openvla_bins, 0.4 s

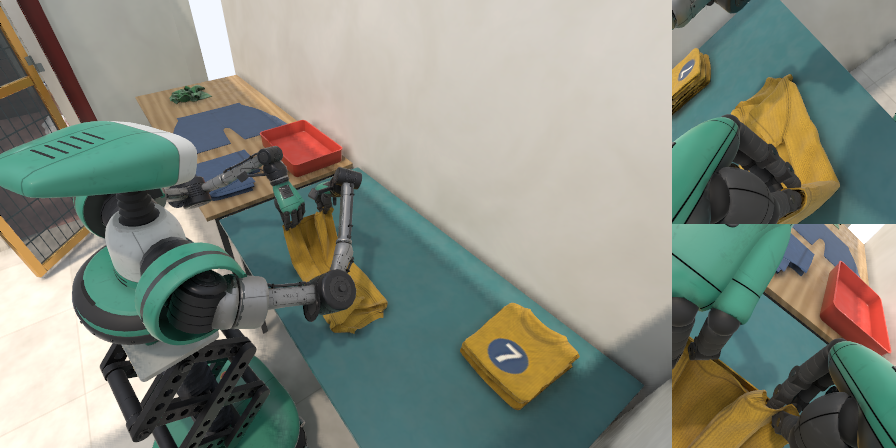R -39 -43 1182, -1 72 70, -54 -59 60, 0, tips 13 46 122, 22 54 126, 3 55 125, -12 48 121, -28 50 109. L -154 3 1130, -2 72 69, -55 -58 60, 0, tips 15 -41 125, 21 -54 126, 5 -48 123, -13 -47 121, -28 -49 110. Base. Camera 1717, -2 -75 -66

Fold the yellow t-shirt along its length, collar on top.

131 127 121 128 128 128 0 128 128 128 128 128 128 128 128 128 128 128 128 128 128 128 131 128 120 128 128 128 1 128 128 128 128 128 128 128 128 128 128 128 128 128 128 128 128 128 128
